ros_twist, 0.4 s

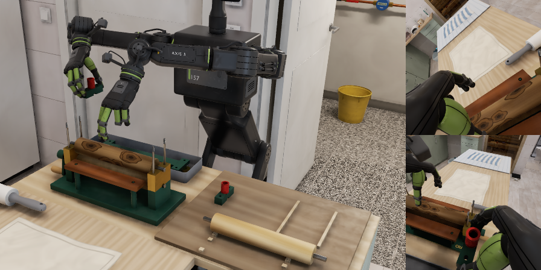R 477 -224 1120, 2 50 -87, 100 -3 1, 74, tips 15 3 125, 23 92 126, 6 92 125, -10 43 56, -22 42 51. L 618 -34 1081, 1 0 -100, -100 3 -1, 92, tips 15 7 124, 24 -100 125, 7 -100 125, -10 -40 66, -21 -39 60. Base. Camera 1625 722 1648, -82 -39 -42, -45 90 3

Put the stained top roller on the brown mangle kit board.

right_twist: {linear: {x: 0.000, y: 0.001, z: 0.000}, angular: {x: 0.00, y: 0.00, z: 0.00}}
right_gripper: {position: 0.059}
right_thumb: {thumb_x: 0.000, thumb_y: 0.000, thumb_z: 0.000}
right_index: {index_x: 0.000, index_y: 0.000, index_z: 0.000}
right_middle: {middle_x: 0.000, middle_y: 0.000, middle_z: 0.000}
right_ring: {ring_x: 0.000, ring_y: 0.000, ring_z: 0.000}
right_little: {little_x: 0.000, little_y: 0.000, little_z: 0.000}
left_twist: {linear: {x: 0.000, y: -0.008, z: -0.080}, angular: {x: 0.00, y: 0.00, z: 0.00}}
left_gripper: {position: 0.092}
left_thumb: {thumb_x: 0.000, thumb_y: 0.000, thumb_z: 0.000}
left_index: {index_x: 0.000, index_y: 0.000, index_z: 0.000}
left_middle: {middle_x: 0.000, middle_y: 0.000, middle_z: 0.000}
left_ring: {ring_x: 0.000, ring_y: 0.000, ring_z: 0.000}
left_little: {little_x: 0.000, little_y: 0.000, little_z: 0.000}
cmd_vel: {linear: {x: 0.000, y: 0.000}, angular: {z: 0.000}}
